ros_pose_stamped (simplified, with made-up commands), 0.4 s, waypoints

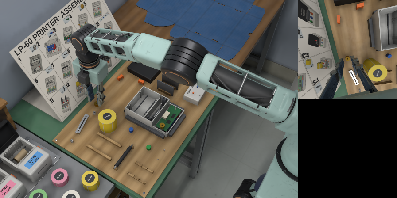R 708 38 43, 0 1 -100, -100 -5 0, 29. Base. Camera 120 628 1093, 32 -52 -79, -85 -53 0
pose: {position: {x: 0.7078, y: 0.0385, z: 0.0429}, orientation: {x: -0.724, y: 0.690, z: 0.001, w: 0.004}}
gripper: {position: 0.0288}
base: {forward: 0.0000, left: 0.0000, turn_left: 0.000}

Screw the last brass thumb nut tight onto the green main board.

pose: {position: {x: 0.7083, y: 0.0390, z: 0.0258}, orientation: {x: -0.723, y: 0.691, z: 0.000, w: 0.004}}
